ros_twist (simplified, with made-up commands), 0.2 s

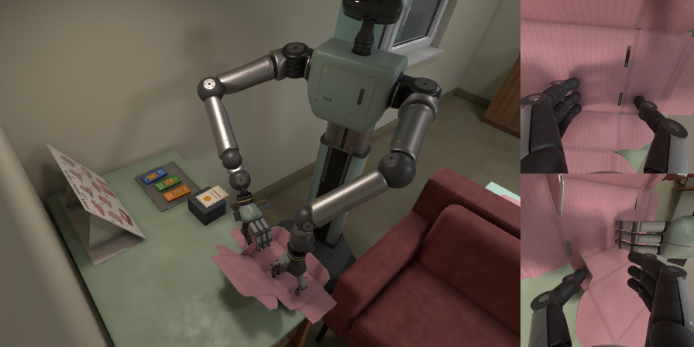R 583 -54 869, 34 57 -74, 17 74 65, 63, tips 0 -42 145, 23 39 147, 0 39 147, -23 39 147. L 608 100 801, 5 -3 -100, 32 95 -1, 80, tips 0 50 145, 23 -48 146, 0 -48 147, -23 -48 147. Base. Camera 1218 288 1824, -66 -37 -65, -53 84 7

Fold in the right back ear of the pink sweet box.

right_twist: {linear: {x: 0.090, y: 0.086, z: -0.025}, angular: {x: 0.11, y: 0.22, z: -0.30}}
right_gripper: {position: 0.062}
right_thumb: {thumb_x: 0.000, thumb_y: 0.000, thumb_z: 0.000}
right_index: {index_x: 0.000, index_y: 0.000, index_z: 0.000}
right_middle: {middle_x: 0.000, middle_y: 0.000, middle_z: 0.000}
right_ring: {ring_x: 0.000, ring_y: 0.000, ring_z: 0.000}
left_twist: {linear: {x: 0.001, y: 0.002, z: -0.001}, angular: {x: 0.00, y: 0.00, z: 0.00}}
left_gripper: {position: 0.080}
left_thumb: {thumb_x: 0.000, thumb_y: 0.000, thumb_z: 0.000}
left_index: {index_x: 0.000, index_y: 0.000, index_z: 0.000}
left_middle: {middle_x: 0.000, middle_y: 0.000, middle_z: 0.000}
left_ring: {ring_x: 0.000, ring_y: 0.000, ring_z: 0.000}
cmd_vel: {linear: {x: 0.000, y: 0.000}, angular: {z: 0.00}}
